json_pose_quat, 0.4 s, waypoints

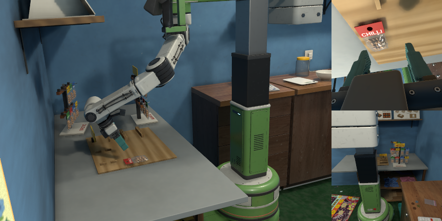R 683 172 892, -49 -2 -87, 1 -100 1, 64. Base. Camera 899 1550 1459, -29 -91 -29, -95 31 -6
{"arm": {"position": [0.683, 0.172, 0.892], "rotation": [0.009, 0.968, 0.004, -0.253], "gripper": 0.064}, "base": [0.000, 0.000, 0.000]}

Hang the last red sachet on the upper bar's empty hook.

{"arm": {"position": [0.670, 0.200, 0.859], "rotation": [0.003, 0.956, 0.012, -0.293]}}
